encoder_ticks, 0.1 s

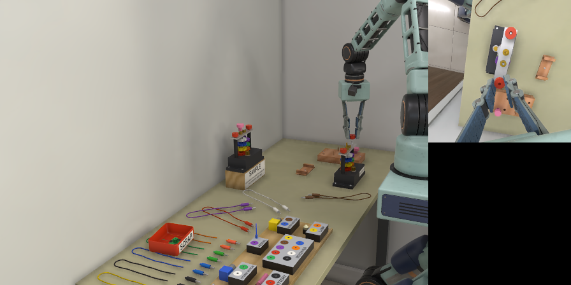R joints 73 29 24 105 -16 49 -158, 313 -385 824, 0 0 -100, 89 46 0, 20. Torso joints 236. Base. Camera -141 1310 1358, 49 -82 -31, -86 -50 -5
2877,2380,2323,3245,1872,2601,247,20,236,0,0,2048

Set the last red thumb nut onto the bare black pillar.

2875,2382,2322,3245,1870,2598,249,12,236,0,0,2048
